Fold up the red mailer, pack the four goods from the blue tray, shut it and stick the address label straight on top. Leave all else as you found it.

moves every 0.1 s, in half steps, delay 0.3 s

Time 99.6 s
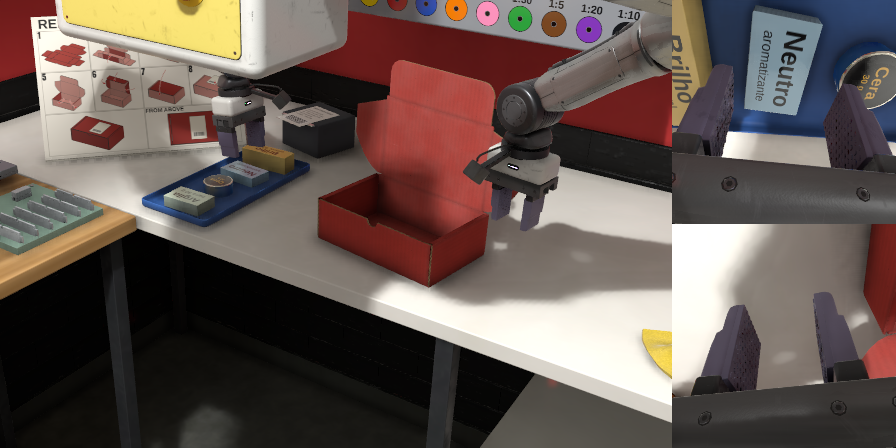C526 R566644543499600501426499567040e602547490 L454659645511599491440500420064e386568620

L501554504
L502550500500502500500
L500536502
L500526502
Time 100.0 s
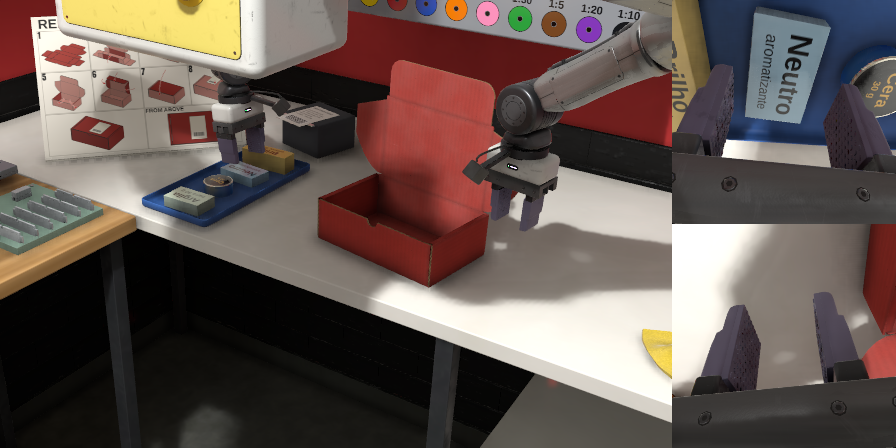C526 R566644543499600501426499567040e602547490 L454664645511599492439500421064e388570619

L500516500
L500508500
hold
hold
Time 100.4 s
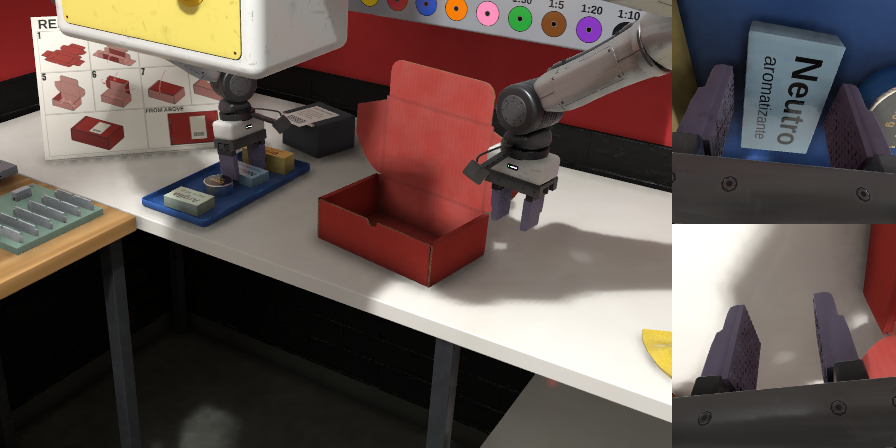C526 R566644543499600501426499567040e602547490 L454671645511599491438500421064e392575618

hold
L500500500500500500497
hold
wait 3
L500500500500500500497
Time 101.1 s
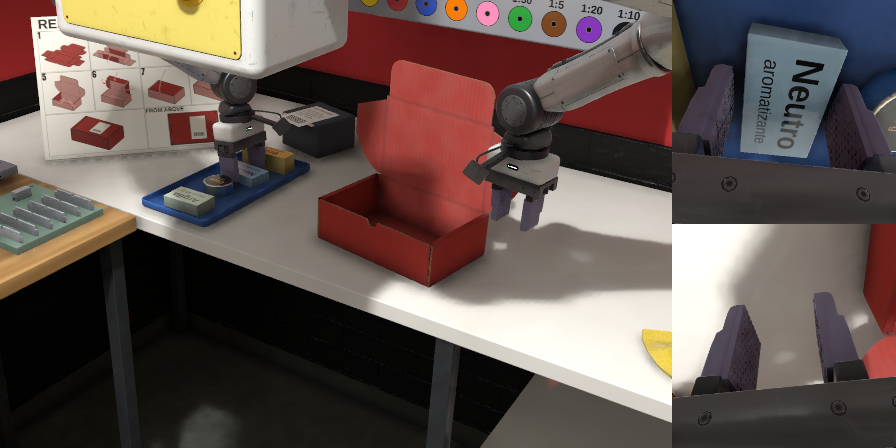C526 R566644543499600501426499567040e602547490 L454672645511599491439500421064e392576617

hold
L500500500500500500497
hold
L500500500500500500497
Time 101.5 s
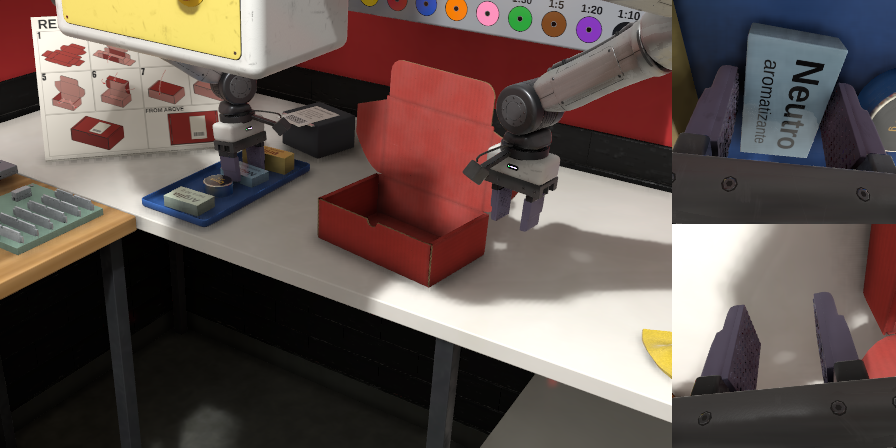C526 R566644543499600501426499567040e602547490 L454672645511599491439500421058e392576617

hold
L500500500500500500497
hold
L500500500500500500497
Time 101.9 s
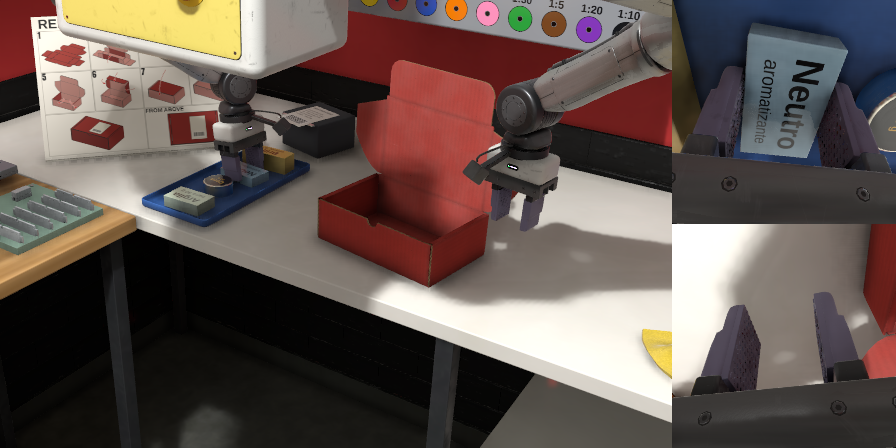C526 R566644543499600501426499567040e602547490 L454672645511599491439500421052e392576617

hold
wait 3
L500460500e482472512
L500420500e465450518
L499400504e459444517
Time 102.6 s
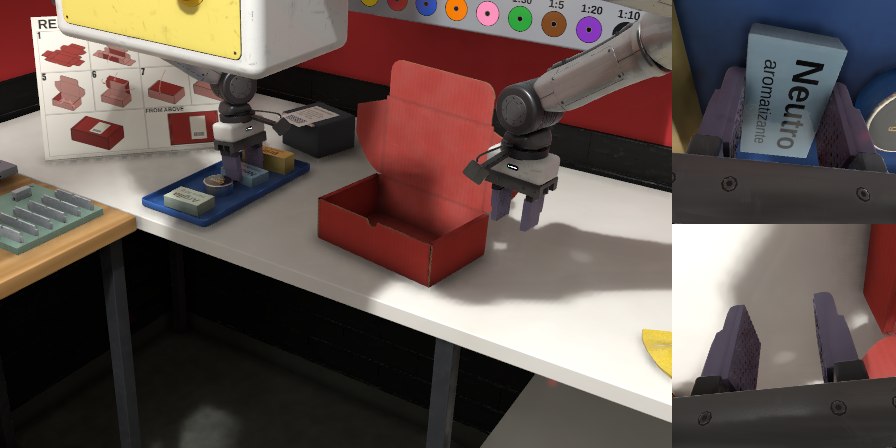C526 R566644543499600501426499567040e602547490 L454672645511599491438500421049e392576617

L501406496e462452512
L515428472e475464509
L528452451500502500500e491484504
L548478428500504500500e511502502
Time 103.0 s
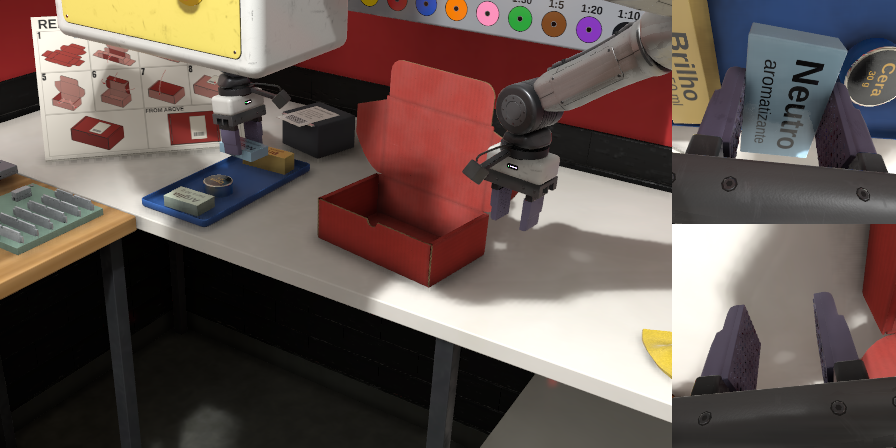C526 R566644543499600501426499567040e602547490 L454656646511599492439501421049e387568620

L566494414498504500500e531518504
L577502410498504500500e548526504
L582502415500504500500e558530502
L587500420500504500500e568528502
